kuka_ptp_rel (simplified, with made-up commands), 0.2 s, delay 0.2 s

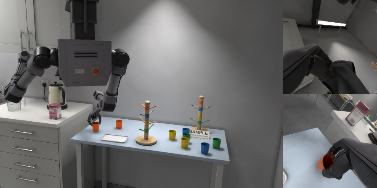R joints 12 -9 83 19 -88 -74, 459 -132 874, -4 -13 -99, 24 96 -14, 50, tips 15 14 124, 23 78 125, 5 79 125, -12 41 59, -27 38 54. L joints 28 33 116 121 -63 -40, 481 129 1385, 13 -89 -44, -6 44 -90, 3, tips 18 -30 125, 21 -51 126, 5 -46 125, -12 -43 56, -28 -40 51. Torso joints 616. Base. Camera -1490 171 1568, 92 -33 -22, -33 -94 3

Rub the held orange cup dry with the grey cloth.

R: PTP_REL {A1 0.37, A2 3.63, A3 3.44, A4 5.43, A5 -2.49, A6 9.19}
R: GRIP(35.3)
R: SET_ring({ring_x -0.1, ring_y 1.0, ring_z -0.4})
L: GRIP(0.3)
